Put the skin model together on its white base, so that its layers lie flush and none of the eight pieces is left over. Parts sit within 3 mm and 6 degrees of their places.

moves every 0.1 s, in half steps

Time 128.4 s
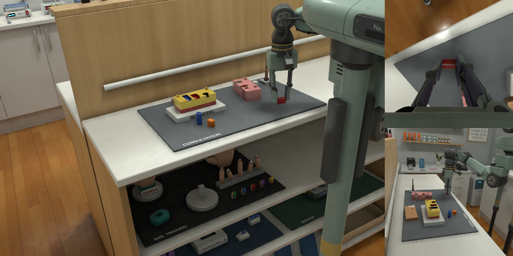C527 R561612523500600500400500497029e648566504

R424426508500544500500
R399436509500552500500e405432536
R384450510500558500500e391456545
R376464514502562501500e383484554
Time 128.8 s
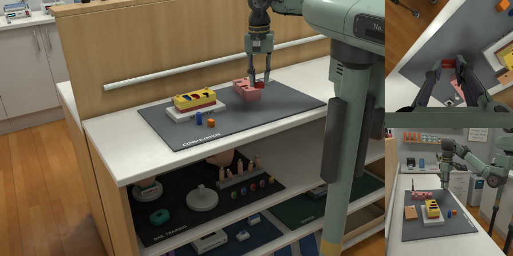C527 R542598525501600500405501532029e629553511

R375476512502564501500e380496549
R373486514502564501500e375506545
R372494513502562501500e377500531
R376506514502556501500e384498518
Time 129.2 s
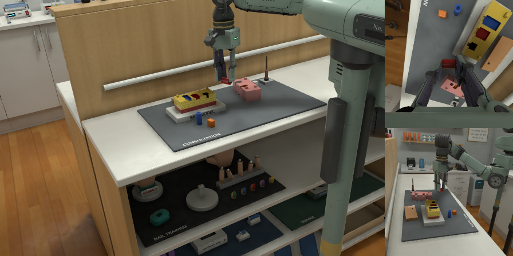C527 R519595528501600500425501566029e603553520

R382512513502552501500e385514516
R404524509502540501500e409526513
R428530509502530501500
R458532506502518501500
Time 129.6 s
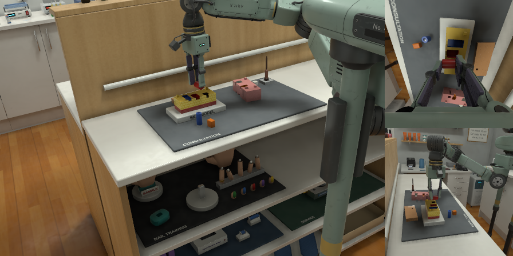C527 R495598530501600500453501588029e583555522

R483526504500510503500
R497518503
hold
hold
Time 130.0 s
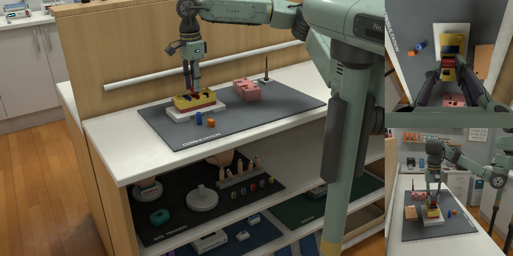C527 R493602530500600500457500590029e582557522

hold
R500502500
R498504499
R498508499
R500510500
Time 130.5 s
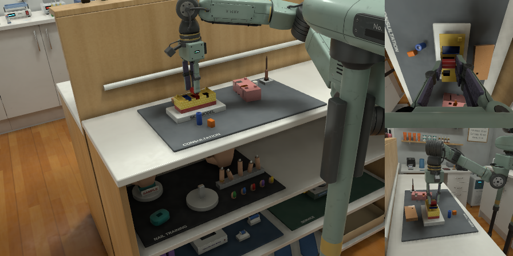C527 R493603530500600500457500590029e582557523

R500512500
R500512500
R500512500
R500512500
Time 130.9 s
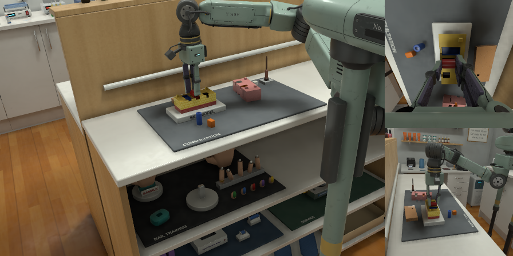C527 R493605530500600500457500590029e582558523

R501512498
hold
hold
hold
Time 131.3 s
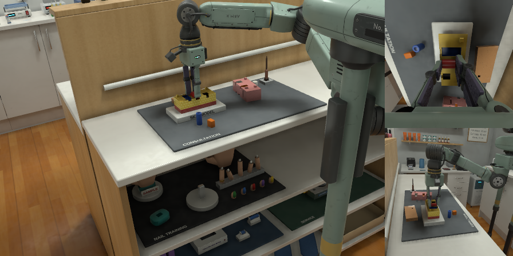C527 R493606530500600500457500590029e582559523

R502502501501500498510
hold
R500500500
hold
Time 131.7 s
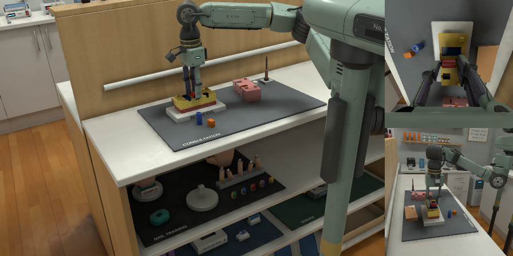C527 R493607530500600500457500590039e582559523

hold
hold
R500490500499502504504
R503480497496504507500
R513470485493508517500
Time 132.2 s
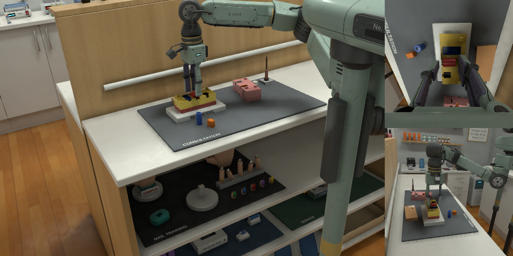C527 R493604530497600499458500591043e583558523

R522468469488514529500
R536476449484520542500
R541494438482524551500
R541518432481526555500
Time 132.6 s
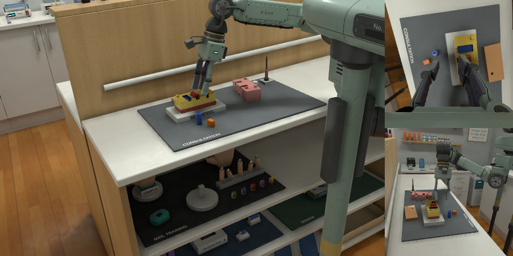C527 R500601519466594492472499596043e605563524

R533536435482526556500
R518550449488524550500
R503554466490518542500
R496546480493510526500
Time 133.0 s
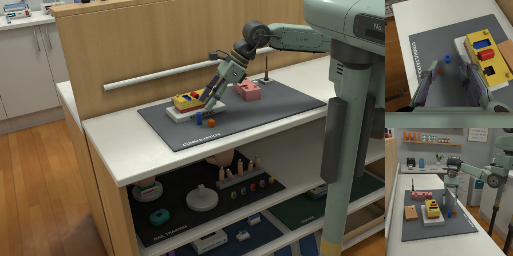C527 R503610510437577492487500599043e629581520

R492530491495506514500
R494514498
hold
hold
hold
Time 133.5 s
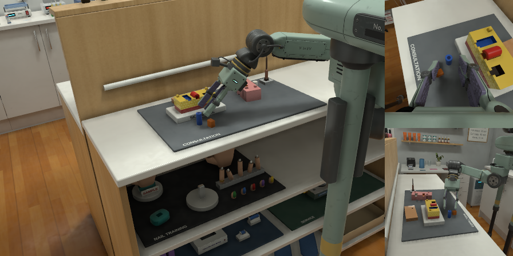C527 R503613509434574492489500599043e632586520

R490510499501500498486
R483518498
R480522498
R483518498
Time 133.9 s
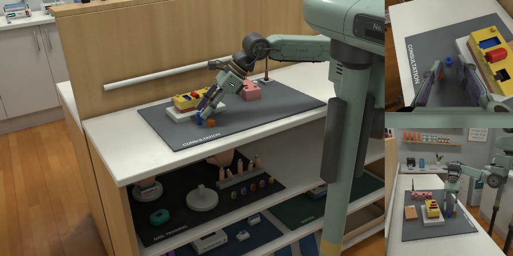C527 R500616509434575493489500599031e629585521

R491512498
hold
R500500500
hold
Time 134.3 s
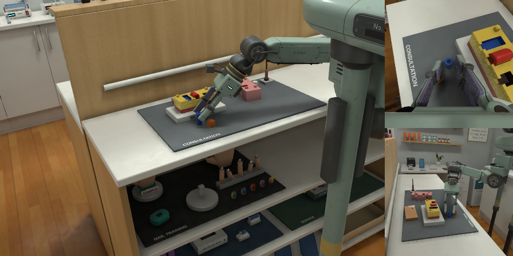C527 R499618509434575493489500599029e628586521

R500500500502500501483
R500500500
hold
hold
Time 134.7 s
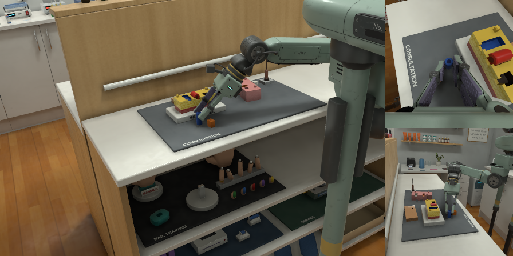C527 R499618509434574493489499599017e628586521

hold
hold
R500500500500500500493
hold
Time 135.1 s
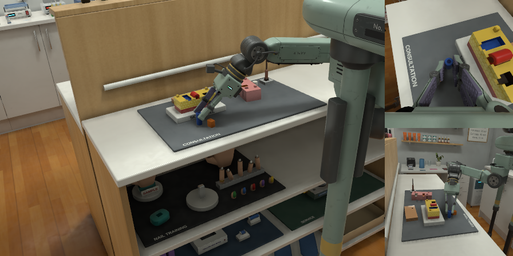C527 R499618509434574493489499599017e628586521

hold
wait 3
R498496499500502497500
R497490497499504492500
R491486495500512484500
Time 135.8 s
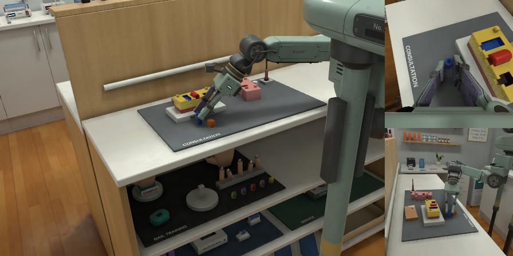C527 R498617509435576494490500600017e627584522

R487488491500518476500
R478488486501526466500
R473488482500532457500
R469490481495538451500e366418505
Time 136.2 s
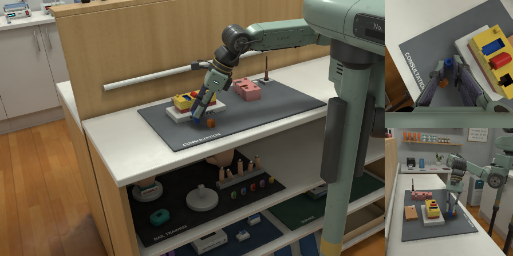C527 R494614506454589503507500600017e611565523

R468492482492542448500e348468510
R466496484488542447500e345496507
R469500484485542447500e356490491
R469502484480542447500
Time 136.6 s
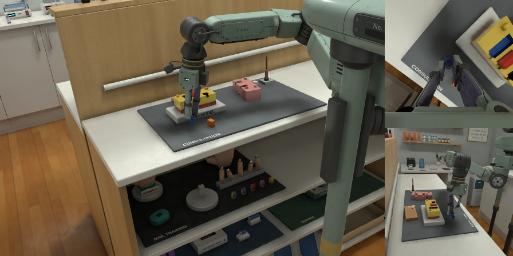C527 R489613503486599505533500594017e581560524

R469502486477542450500
R470506489471542454500
R471512491469540457500e405520475
R474516490468538461500
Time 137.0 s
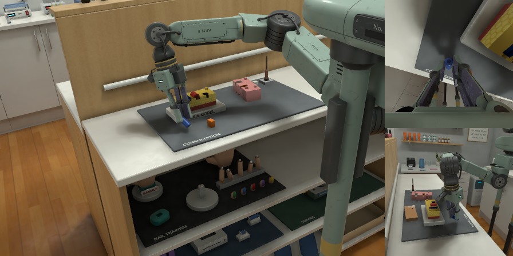C527 R482614500519597486559500580017e558562519

R475516492469536465500
R483518495474530475500
R489520498477524480500
R494518500484516488500
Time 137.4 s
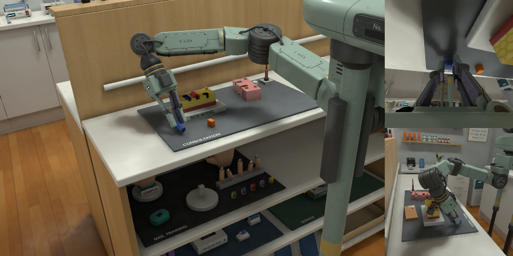C527 R478618499535584458578500563017e547570516

R499514502492508493500
R500506500497504497500
hold
R500500500
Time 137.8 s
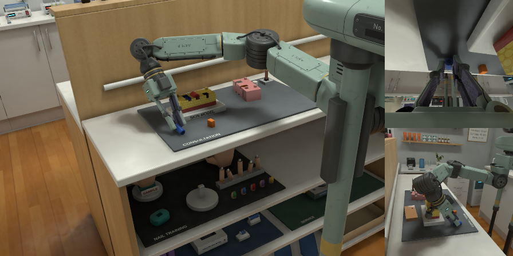C527 R478620499535581453580500559017e545573516

hold
R500500500500500500513
hold
hold
hold
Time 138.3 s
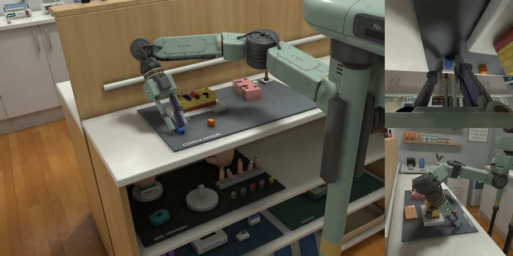C527 R478620499535581453580500559029e545573516

hold
hold
R500494500502496501536
R500490500503490503500
R498488499506480505500
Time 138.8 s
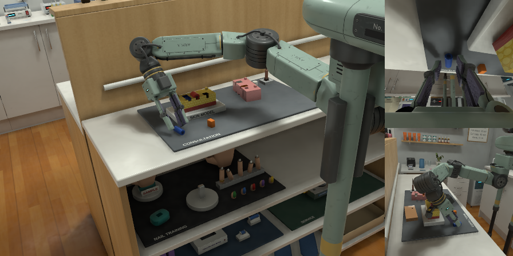C527 R478619499536581454579500562037e545572516

R500492497511468509500
R500490494512454513500
R501488496514444518500
R501486496514436523500
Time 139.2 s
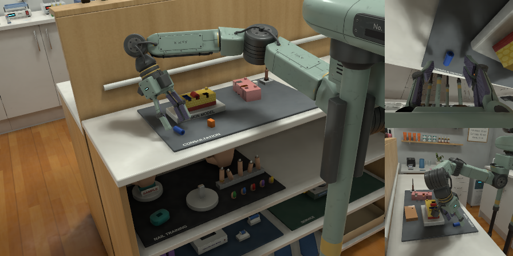C527 R477616498539588473556500583066e544568514

R502488494512430526500
R505488494509428529500
R507488495506426529500
R510490498502426531500
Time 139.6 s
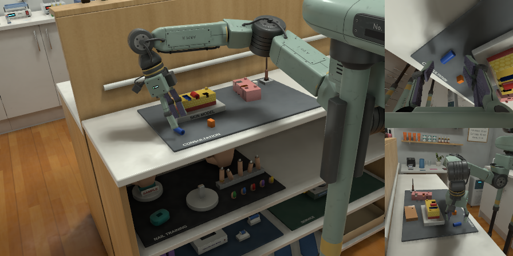C527 R478614497528596497509500600066e550563515

R508494499498426530500
R510502501493432526500
R507506501490438523500
R506508500491448519500
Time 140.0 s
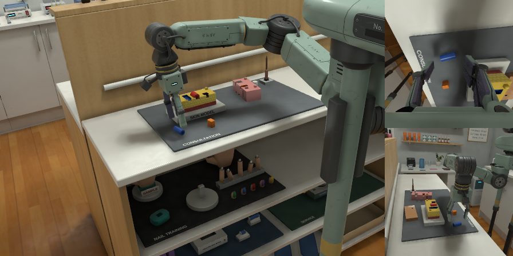C527 R480614497510599504465500594066e561565521

R503508500492458515500
R502510501495474509500
R502510501496488505500
R500508500
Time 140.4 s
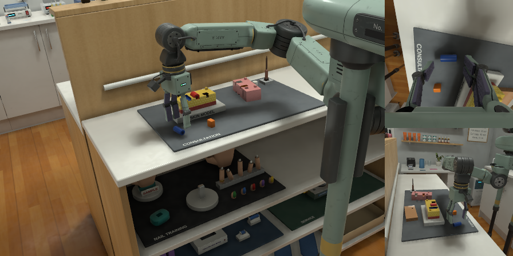C527 R481616497500600500442500581066e566569524

hold
R500500500500500500500
hold
R500502500500500500486
R498508499
